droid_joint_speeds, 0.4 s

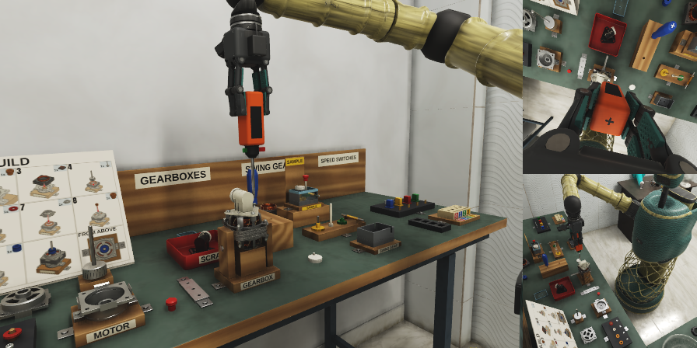R joints 123 37 82 101 118 98 75, 675 -96 355, 0 0 -100, -19 -98 0, 42. Torso joints 509. Base. Camera 156 366 315, 72 -68 -14, -69 -72 -3

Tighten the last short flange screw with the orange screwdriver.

[-0.03, 0.01, -0.03, 0.04, -0.03, -0.05, 0.01, 0.72, 0.000, 0.000, 0.000, 0.000]
